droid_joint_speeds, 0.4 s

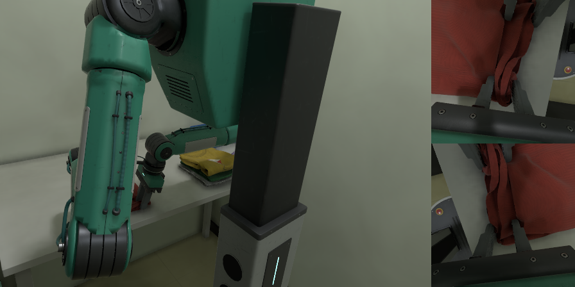R joints 25 12 -88 103 17 -78 7, 290 101 21, 15 22 -96, 98 -15 12, 30. L joints -24 18 -11 118 24 -81 -79, 311 211 20, 9 -25 -96, -99 9 -12, 31. Torso joints 810. Base. Camera -475 513 603, 67 -63 -38, -66 -75 9

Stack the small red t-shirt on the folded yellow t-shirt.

[0.01, 0.00, 0.01, -0.03, 0.02, 0.02, -0.02, 0.83, 0.03, 0.00, 0.00, -0.03, 0.01, 0.00, 0.00, 0.84, 0.000, 0.000, 0.000, 0.000]
